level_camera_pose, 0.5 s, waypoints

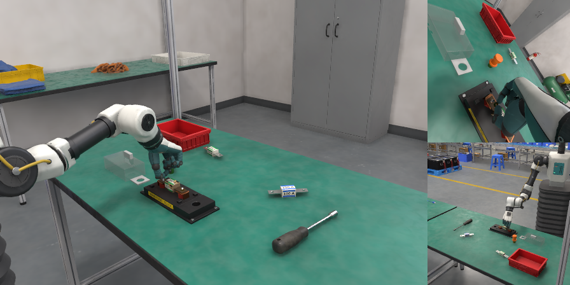R -156 458 947, 8 99 -9, 38 5 92, 0, tips 17 35 107, 19 55 108, 7 44 68, -10 42 60, -21 40 55. Base. Camera 513, -1 35 94, 100 4 0
R461614487508599491538505592000t500500500i500500500m500500500r500500500l500500500 B500500500

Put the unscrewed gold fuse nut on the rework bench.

R454612480503600496550502586000t500502499i500497499r500500499
